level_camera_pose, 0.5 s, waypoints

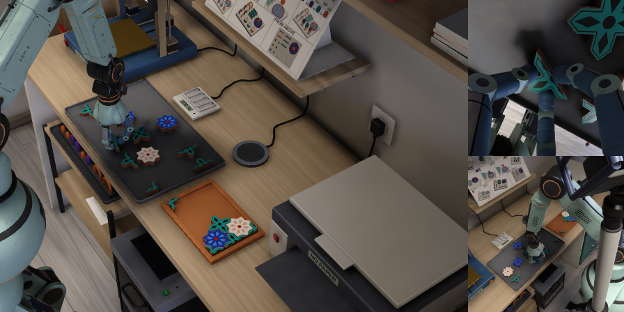R -302 1347 1492, 0 100 0, 70 0 -71, 19, tips 0 -18 147, 14 8 146, -16 10 147. Base. Camera 1372, 2 68 73, 100 -3 0
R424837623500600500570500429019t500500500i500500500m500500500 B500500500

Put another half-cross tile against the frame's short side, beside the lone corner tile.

R424831623500600500570500429005t500504498i496498498m506496497
